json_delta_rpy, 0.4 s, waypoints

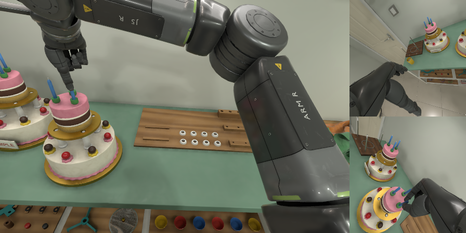R 586 -67 277, 0 0 -100, 100 -6 0, 0, tips 15 38 124, 16 56 126, 7 45 65, -10 42 57, -22 41 52. L 462 373 356, 0 0 -100, -100 0 0, 96, tips 15 12 123, 21 -106 124, 4 -106 125, -13 -107 122, -28 -104 102. Base. Head -35 30. Camera 140 -50 476, 63 -50 -59, -57 -82 8

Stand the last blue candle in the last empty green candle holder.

{"right": {"position": {"x": -1.2, "y": -0.6, "z": -2.6}, "thumb": {"thumb_x": 2.0, "thumb_y": 7.0, "thumb_z": -2.0}, "index": {"index_x": 1.1, "index_y": -8.1, "index_z": -2.6}, "middle": {"middle_x": 0.0, "middle_y": 0.0, "middle_z": -0.1}, "ring": {"ring_x": -0.2, "ring_y": 0.2, "ring_z": -0.1}, "little": {"little_x": 0.4, "little_y": 0.0, "little_z": -0.1}}, "left": {"position": {"x": -0.1, "y": -0.1, "z": 0.1}}, "base": {"forward": -0.2, "left": -0.1, "turn_left": 0.0}}
